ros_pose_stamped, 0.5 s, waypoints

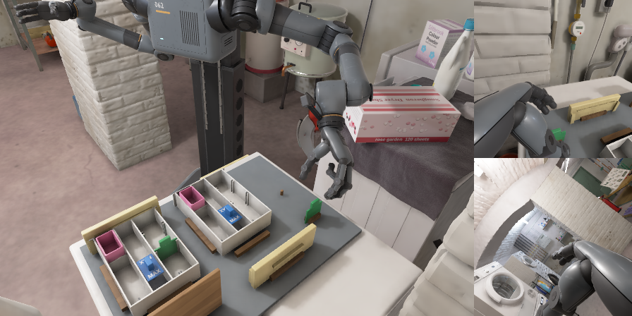R 289 -492 333, 86 51 7, 50 -86 5, 96, tips 17 -13 122, 29 106 124, 6 107 125, -18 107 121. L 448 608 118, 55 -25 -80, -40 -92 1, 64, tips 17 -7 124, 27 -87 125, 6 -87 125, -13 -40 67. Base. Camera 1037 706 646, -69 -37 -62, -47 88 0
right_pose: {position: {x: 0.2886, y: -0.4923, z: 0.3332}, orientation: {x: -0.652, y: -0.194, z: -0.711, w: 0.176}}
right_gripper: {position: 0.0960}
right_thumb: {thumb_x: 0.0168, thumb_y: -0.0127, thumb_z: 0.1219}
right_index: {index_x: 0.0291, index_y: 0.1059, index_z: 0.1235}
right_middle: {middle_x: 0.0056, middle_y: 0.1070, middle_z: 0.1246}
right_ring: {ring_x: -0.0180, ring_y: 0.1068, ring_z: 0.1211}
left_pose: {position: {x: 0.4485, y: 0.6077, z: 0.1183}, orientation: {x: 0.928, y: -0.191, z: 0.311, w: 0.071}}
left_gripper: {position: 0.0638}
left_thumb: {thumb_x: 0.0170, thumb_y: -0.0065, thumb_z: 0.1238}
left_index: {index_x: 0.0272, index_y: -0.0869, index_z: 0.1250}
left_middle: {middle_x: 0.0056, middle_y: -0.0866, middle_z: 0.1245}
left_ring: {ring_x: -0.0131, ring_y: -0.0404, ring_z: 0.0671}
base: {forward: 0.0000, left: 0.0000, turn_left: 0.000}

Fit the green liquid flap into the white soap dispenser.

right_pose: {position: {x: 0.2889, y: -0.4926, z: 0.3330}, orientation: {x: -0.652, y: -0.193, z: -0.711, w: 0.176}}
left_pose: {position: {x: 0.4399, y: 0.6213, z: 0.1082}, orientation: {x: 0.924, y: -0.197, z: 0.320, w: 0.065}}
left_gripper: {position: 0.0492}
left_thumb: {thumb_x: 0.0170, thumb_y: -0.0140, thumb_z: 0.1239}
left_index: {index_x: 0.0269, index_y: -0.0792, index_z: 0.1250}
left_middle: {middle_x: 0.0056, middle_y: -0.0801, middle_z: 0.1246}
left_ring: {ring_x: -0.0131, ring_y: -0.0404, ring_z: 0.0665}
base: {forward: -0.0001, left: 0.0000, turn_left: 0.000}
